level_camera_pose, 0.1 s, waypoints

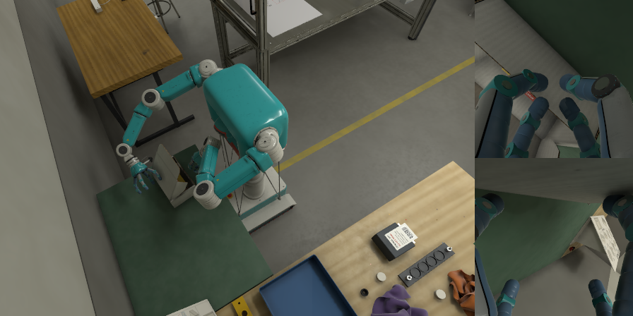R -562 1287 636, 51 57 -65, 10 -79 -61, 110, tips 0 -62 123, 61 0 123, 0 62 123, -62 0 123. L -348 1310 740, -58 81 -11, 70 56 44, 19, tips 0 16 123, 16 0 123, 0 -16 123, -17 0 123. Base. Camera 1396, -8 86 51, 100 9 0
R359822409551557435510421439110t500500500i500500500m500500500r500500500 L413827435442581489570556544019t500500500i500500500m500500500r500500500 B500500500

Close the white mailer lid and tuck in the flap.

R359822409551557435510421439111i502500500 L409836431432572483562568539020m500499500
